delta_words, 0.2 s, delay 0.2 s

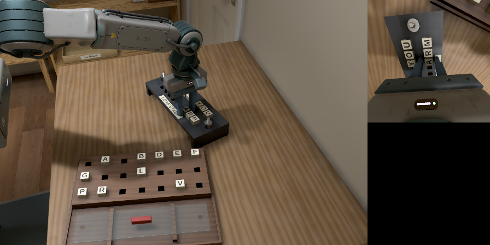R -9 637 747, 0 100 0, -86 0 -51, 30. Camera 697, -2 68 73, 100 2 0

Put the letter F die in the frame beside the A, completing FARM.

R right 4 up 20 near 22 ccw 8
